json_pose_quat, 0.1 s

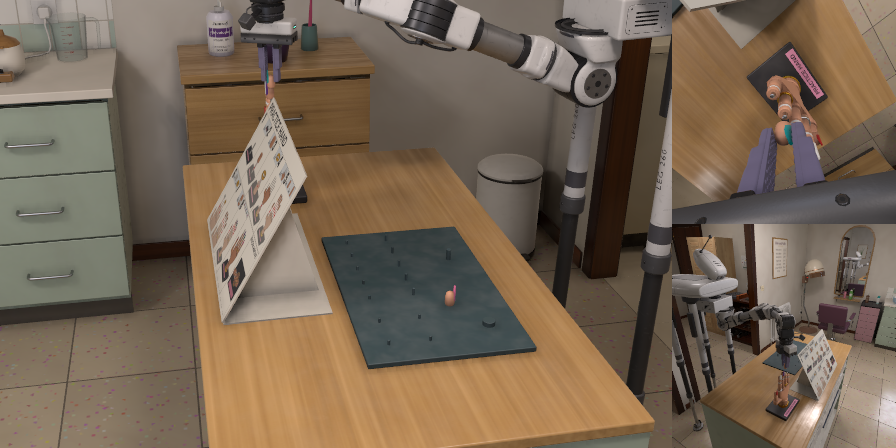R 814 -301 276, 0 1 -100, 84 -55 -1, 16. Base. Camera 1308 1527 825, -30 -85 -43, -94 33 0
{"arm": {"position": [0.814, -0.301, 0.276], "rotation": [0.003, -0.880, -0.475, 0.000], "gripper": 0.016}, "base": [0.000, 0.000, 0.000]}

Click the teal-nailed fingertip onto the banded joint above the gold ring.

{"arm": {"position": [0.814, -0.302, 0.274], "rotation": [0.003, -0.880, -0.474, 0.000], "gripper": 0.000}}
